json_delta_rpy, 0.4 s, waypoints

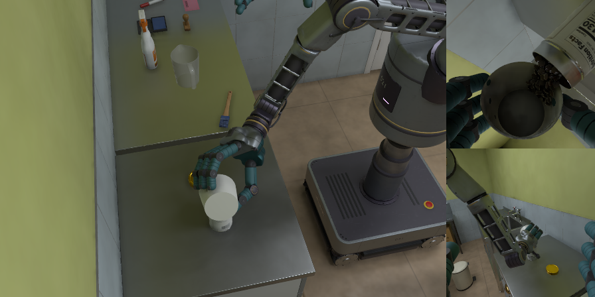R 600 -156 480, 43 90 -7, 90 -43 -10, 202, tips 0 -119 232, 37 116 235, 0 116 235, -37 116 235. L 894 379 196, 62 76 -18, -62 33 -71, 102, tips 0 67 231, 37 -60 235, 0 -63 235, -37 -56 235. Camera 999 1108 1321, -10 -62 -78, -98 20 -3

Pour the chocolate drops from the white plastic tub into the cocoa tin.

{"right": {"position": {"x": 0.0, "y": -0.1, "z": 0.0}, "rotation": {"roll": 0.0, "pitch": -0.1, "yaw": 0.0}}, "left": {"position": {"x": 0.6, "y": -8.3, "z": -0.7}, "rotation": {"roll": 6.4, "pitch": -0.1, "yaw": 0.0}, "grip": 0.43, "thumb": {"thumb_x": 0.0, "thumb_y": -17.5, "thumb_z": -1.8}, "index": {"index_x": 0.0, "index_y": 10.5, "index_z": -1.0}, "middle": {"middle_x": 0.0, "middle_y": 8.5, "middle_z": -0.5}, "ring": {"ring_x": 0.0, "ring_y": 9.0, "ring_z": -1.1}}}
